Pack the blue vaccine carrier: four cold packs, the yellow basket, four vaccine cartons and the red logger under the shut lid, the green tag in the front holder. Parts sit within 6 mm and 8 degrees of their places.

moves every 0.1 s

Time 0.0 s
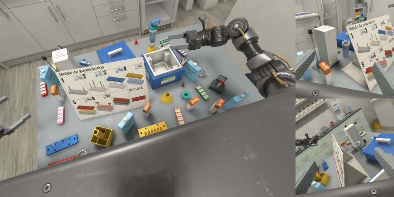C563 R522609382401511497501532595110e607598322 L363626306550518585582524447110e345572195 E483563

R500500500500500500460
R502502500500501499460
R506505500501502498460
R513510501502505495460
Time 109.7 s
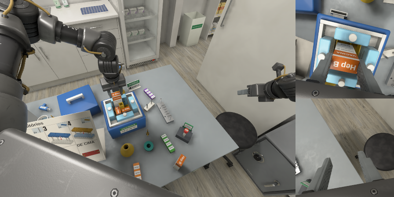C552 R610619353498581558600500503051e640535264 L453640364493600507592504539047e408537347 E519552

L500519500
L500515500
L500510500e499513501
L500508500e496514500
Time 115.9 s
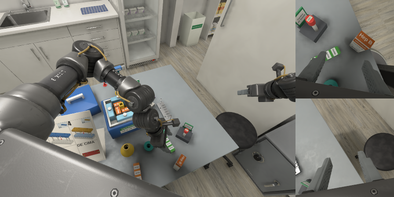C552 R610619353498581558600500503051e640535264 L522652303549587490478501402070e443572350 E519552

L520503479498520496500
L519503479498519496500
L518503480498518496500
L517503481498516497500
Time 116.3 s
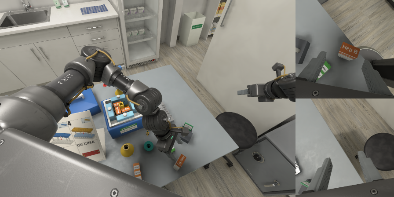C552 R610619353498581558600500503051e640535264 L531653295548584474452500412070e449576348 E519552

L513502485498513498500
L508501490499509499500
L504501494500505499500
hold
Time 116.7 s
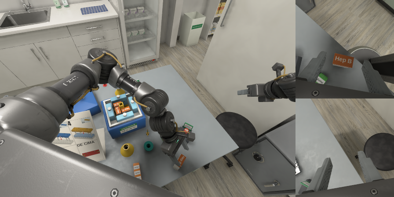C552 R610619353498581558600500503051e640535264 L535654290546582466440500420070e454577347 E519552

L500500500
hold
hold
L501505498500500500497
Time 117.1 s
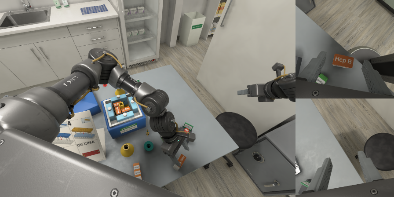C552 R610619353498581558600500503051e640535264 L535654290546582466440500420070e454577347 E519552

L503510497
L505516495
L506518495500501500497
L505519495
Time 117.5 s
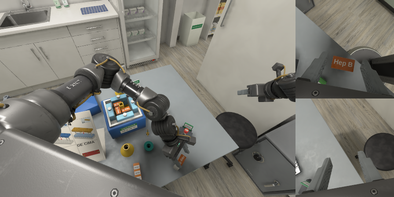C552 R610619353498581558600500503051e640535264 L537660288546582466440500420064e456582345 E519552

L504516497500500500497
L502512497
L502507498500500500497
hold
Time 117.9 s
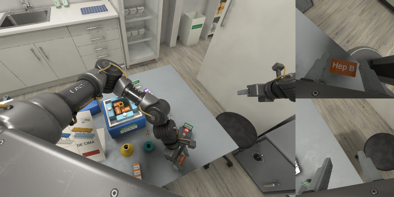C552 R610619353498581558600500503051e640535264 L538665287545582465439500420058e458586343 E519552

hold
hold
L500500501500500500497
hold
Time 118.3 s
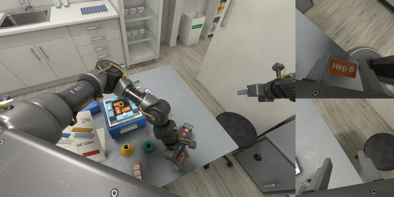C552 R610619353498581558600500503051e640535264 L538665287545582465439500420055e458586343 E519552

L499500500500500500497
hold
L500499500500500500497
hold
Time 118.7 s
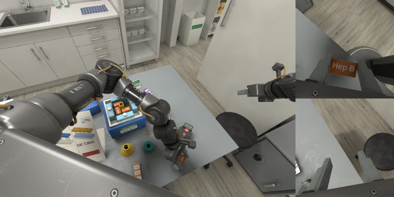C552 R610619353498581558600500503051e640535264 L538665287545582465439500420049e458586343 E519552

L500500500500500500497
hold
hold
L500500500500500500497
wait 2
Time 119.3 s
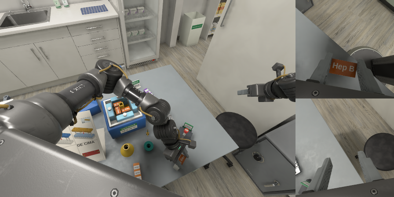C552 R610619353498581558600500503051e640535264 L538665287545582465439500421047e458586343 E519552

L500493500
L500483500e503485505
L499467501
L497454503500499500500
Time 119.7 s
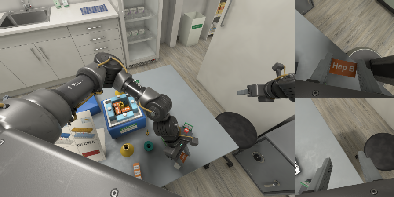C552 R610619353498581558600500503051e640535264 L538655287546582466440500420047e458580345 E519552

L493448508500496500500
L488447513500493500500
L482452521500490500500
L477456527500486500500
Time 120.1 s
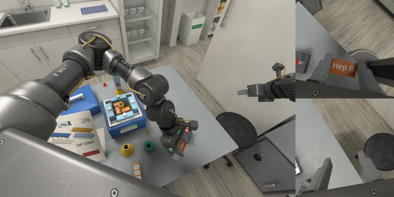C552 R610619353498581558600500503051e640535264 L532634294549582471449500414047e452564350 E519552

L473461532500484500500e460461508
L470464534500483500500
L468468536499483500500
L466472538499482500500
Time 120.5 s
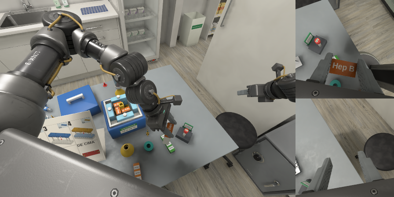C552 R610619353498581558600500503051e640535264 L519620309555582484472500404047e433549352 E519552

L465477540500482500500
L464482541500482501500
L462489542500482501500e448487487
L461495543500482500500e448495484
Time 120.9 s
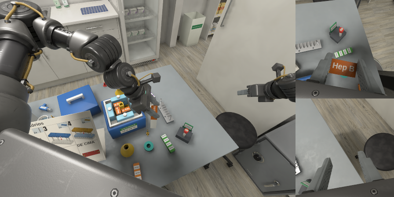C552 R610619353498581558600500503051e640535264 L504614326557582499498500400047e411542348 E519552

L460500544500484500500e447501481
L460503544500485500500e453505480
L460506544501486500500e458506479
L461506543501487500500
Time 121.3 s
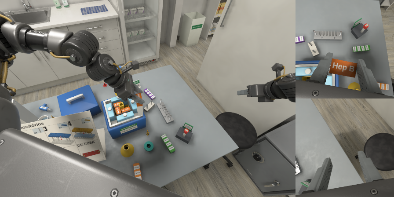C552 R610619353498581558600500503051e640535264 L488615344556582511519500402047e391543340 E519552

L460508543500488500500
L461507542500489500500
L464508538500490501500
L469508532500491501500
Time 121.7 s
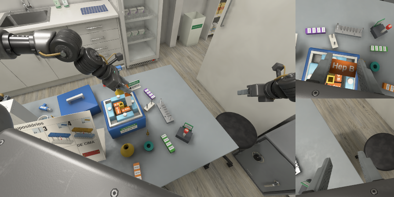C552 R610619353498581558600500503051e640535264 L472618360554582519534500406047e378547331 E519552

L479506523500494500500
L487503514501497500500
L494501507
hold
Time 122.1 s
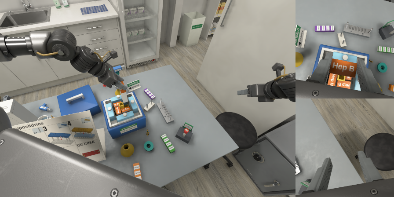C552 R610619353498581558600500503051e640535264 L467620366553582522538500407047e374548328 E519552

L500500500500499500500
hold
hold
L501502500
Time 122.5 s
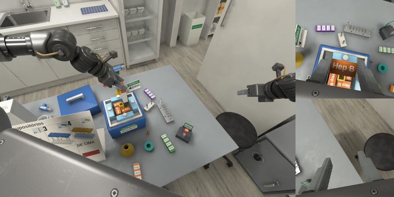C552 R610619353498581558600500503051e640535264 L467620366553582522539500408047e374548328 E519552

L502505501
L502510500501500501500
L501513499502500501500e504501503
L501518497502500501500e503504503
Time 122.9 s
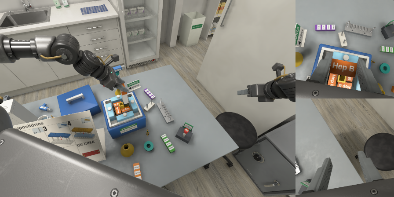C552 R610619353498581558600500503051e640535264 L467624366552582523539502408047e375549329 E519552

L500523496502500501500e502509502
L499527497501500501500e502514502
L498527499
L498526499
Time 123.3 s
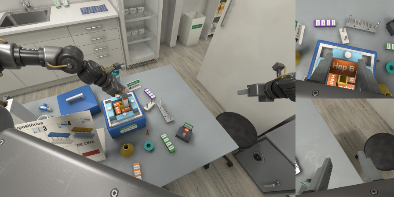C552 R610618353498581558600500503051e640535264 L467635365551583524539503408047e376554330 E519552

L499524499
L500519500
L500514499
L500510499
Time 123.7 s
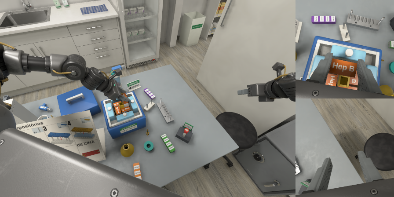C552 R610618353498581558600500503051e640535264 L467642364551583524539503408047e377558331 E519552

L500509500
L500507502
L500506503
L500507502
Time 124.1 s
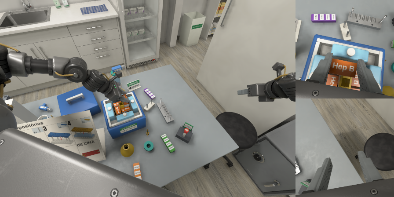C552 R610618353498581558600500503051e640535264 L467645365551583524539503408047e378560331 E519552

L500508501
L500510499
L500512499
L500514499
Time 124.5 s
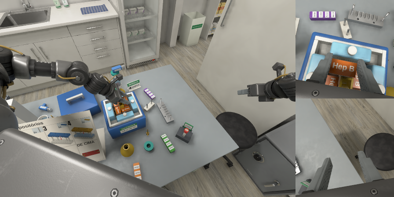C552 R610618353498581558600500503051e640535264 L467650365551583524539503408047e379562332 E519552

L500513500
L500513500
L500511500
L500506500
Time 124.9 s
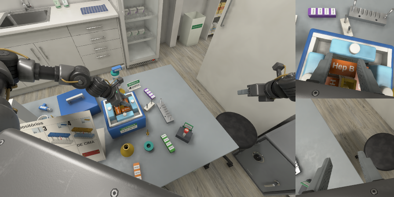C552 R610619353498581558600500503051e640535264 L467655365551583524539503408047e380565332 E519552

L500502499
hold
hold
L500500500500500500505
hold
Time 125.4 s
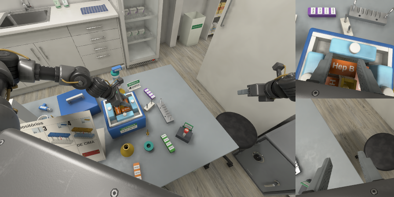C552 R610618353498581558600500503051e640535264 L467655365551583525539504408051e380566332 E519552

hold
hold
L500495500
L500488500
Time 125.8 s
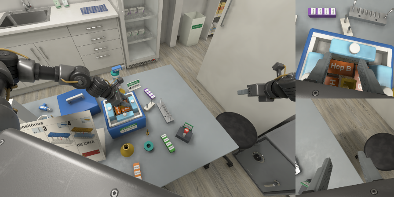C552 R610619353498581558600500503051e640535264 L467654365551583525539504408052e380566332 E519552

L500476500
L501464500e494477499
L506459497
L515465492499501501500
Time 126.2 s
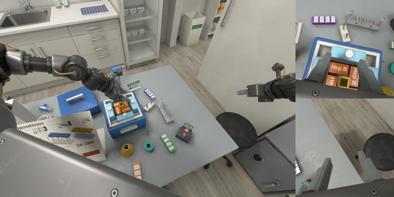C552 R610619353498581558600500503051e640535264 L469641365551582525539504408052e378559332 E519552

L528479485499501501497
L541496480499501501500
L548509476499501501497
L551513475499502500500e548511525
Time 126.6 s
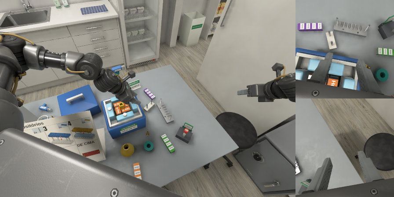C552 R610619353498581558600500503051e640535264 L485639356550584523537503407046e389558339 E519552

L551513473499502500500e553511523
L551513473499502501500e557512521
L550513473499501501500e559511518
L551513474499501501500
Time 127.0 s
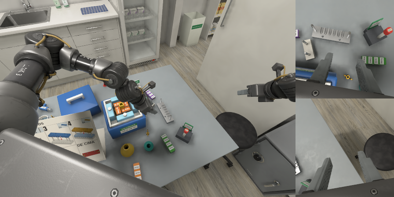C552 R610619353498581558600500503051e640535264 L507645346550584520535502406046e412563348 E519552

L550513475499501501500
L551513474499502501500
L550513474
L550513473499501500500
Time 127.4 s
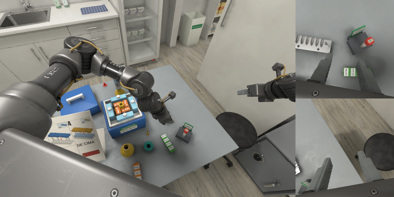C552 R610619353498581558600500503051e640535264 L527650335549585518533501406046e437568351 E519552

L547512475499501500500e556511492
L543511477499502501500
L534508483
L523505488
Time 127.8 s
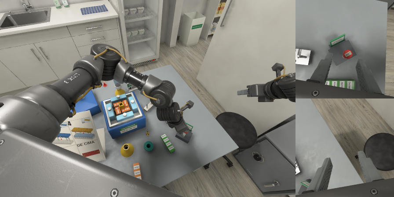C552 R610619353498581558600500503051e640535264 L544655327548586516531500405046e458573347 E519552

L511502494
L503501497
hold
L500500500
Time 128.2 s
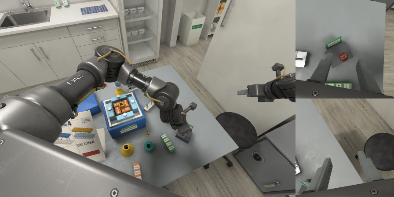C552 R610619353498581558600500503051e640535264 L546655326549586516531500405046e462574346 E519552

hold
hold
hold
L501506501
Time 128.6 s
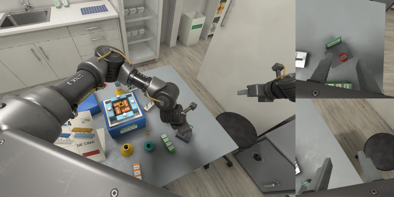C552 R610619353498581558600500503051e640535264 L546655326549586516531500405046e461574346 E519552

L503513501500500500493
L505520501
L506521502500500500493
L505521502500500500493
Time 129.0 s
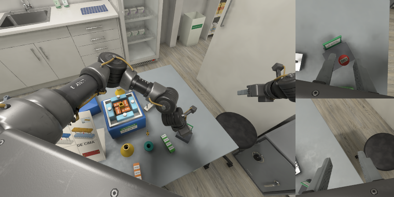C552 R610619353498581558600500503051e640535264 L548663327548586516531500405032e462579344 E519552

L504519501
L502514500
L501509501
hold
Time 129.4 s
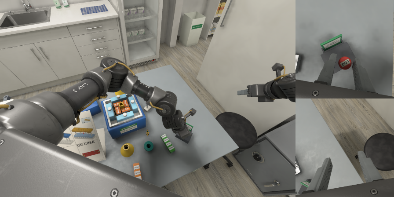C552 R610619353498581558600500503051e640535264 L549669327548586516531500405032e463583343 E519552

hold
hold
L500500500500500500493
hold
hold
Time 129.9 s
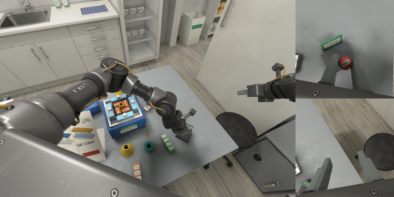C552 R610619353498581558600500503051e640535264 L549669327549586516531500405025e463583343 E519552

L500499500500500500493
hold
L500499500500500499493
hold
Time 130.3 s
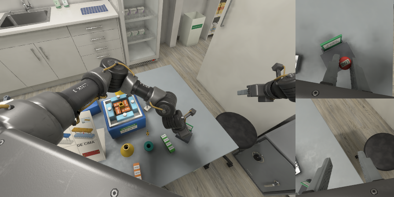C552 R610619353498581558600500503051e640535264 L549669327549586516531500405021e463583343 E519552

L499500500500500500500
L500500500
hold
L500496499
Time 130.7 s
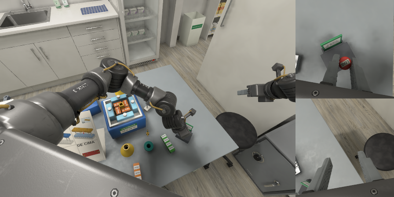C552 R610619353498581558600500503051e640535264 L549669327549586516531500405021e463583343 E519552

L500490499
L500478500
L500464500
L497453501e501464510
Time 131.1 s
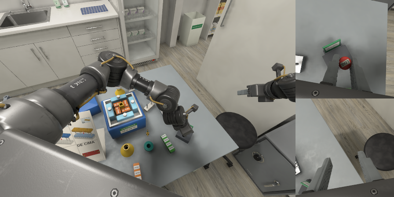C552 R610619353498581558600500503051e640535264 L549658327549586516531500405021e463578344 E519552

L492449503e497459511
L484450506
L474453509500499500500
L466458512
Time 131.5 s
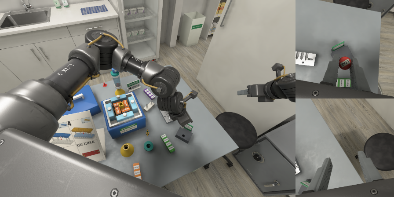C552 R610619353498581558600500503051e640535264 L541638329549585517532500405021e458562349 E519552

L461463514500498501500
L459467516
L457470516
L455474516499499500500e448476502
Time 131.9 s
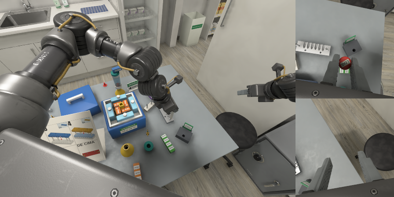C552 R610619353498581558600500503051e640535264 L524624336548586518534500406021e441550352 E519552

L452479517500498500500
L450485518500498500500
L449491518
L449497519499499500500
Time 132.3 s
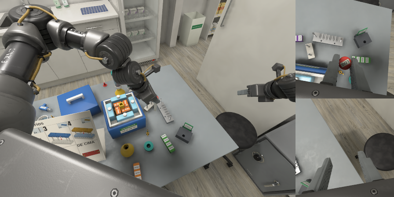C552 R610619353498581558600500503051e640535264 L504618343548586518536500407021e417545350 E519552

L449502519500498500500
L449505519e443506479
L449506518e444506475
L450506518500499500500e447508472
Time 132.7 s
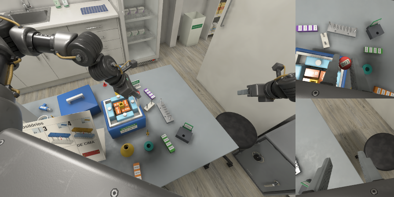C552 R610619353498581558600500503051e640535264 L482621351548586519537500407021e392548341 E519552

L450508518e452508471
L453509517500499500500e459507472
L458508516500499500500e466505474
L468506511
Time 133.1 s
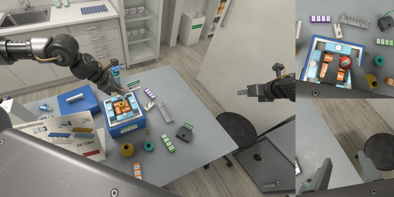C552 R610619353498581558600500503051e640535264 L464624357548586520539500408021e374550329 E519552

L479504507
L489502504
hold
hold
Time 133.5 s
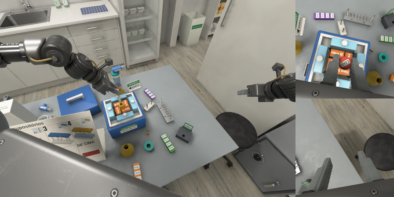C552 R610619353498581558600500503051e640535264 L460625359548586520539500408021e370551325 E519552

hold
L500500500
L500501500
L500505500
L500510501
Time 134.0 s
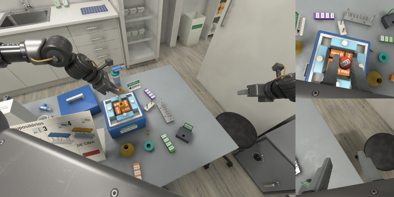C552 R610619353498581558600500503051e640535264 L460625359548586520539500408021e370552325 E519552

L500513501
L500514500
L500518500
L500522500
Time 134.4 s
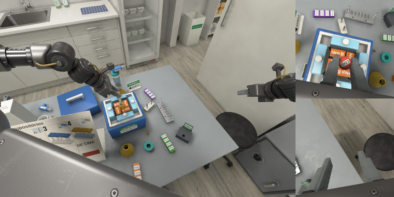C552 R610619353498581558600500503051e640535264 L460632359548586520539500408021e371554325 E519552

L500527500
L500532499
L500532499
L499527500
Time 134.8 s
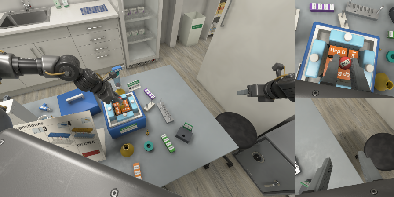C552 R610619353498581558600500503051e640535264 L460644359548586520538500408021e372561326 E519552

L499519500
L500512500e502502502
L500506499
hold
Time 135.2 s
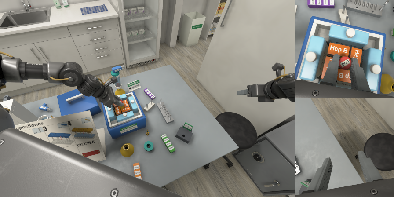C552 R610619353498581558600500503051e640535264 L460650359548586520539500408021e373563327 E519552

hold
hold
L500499500500500500511
hold
hold
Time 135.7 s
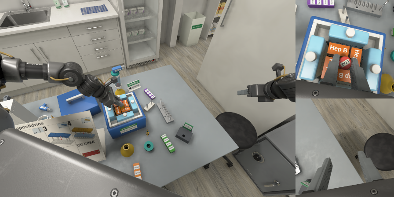C552 R610619353498581558600500503051e640535264 L460650359548586520539500408028e373563327 E519552

hold
L500500500
hold
L500497500
L500491500
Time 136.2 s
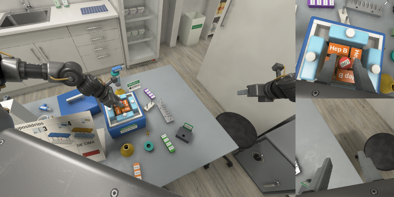C552 R610619353498581558600500503051e640535264 L460649359548586520539500408032e373563327 E519552

L499480500
L497468500
L489467502
L477477506500499499500
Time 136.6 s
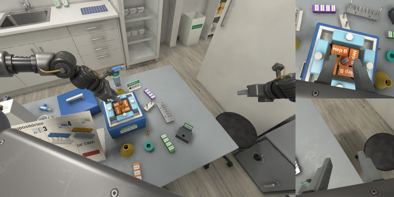C552 R610619353498581558600500503051e640535264 L457637360548586520539500408032e370558325 E519552

L464491509500498498508
L454503511501497498500
L450510512501497498500
L449512513501497498500
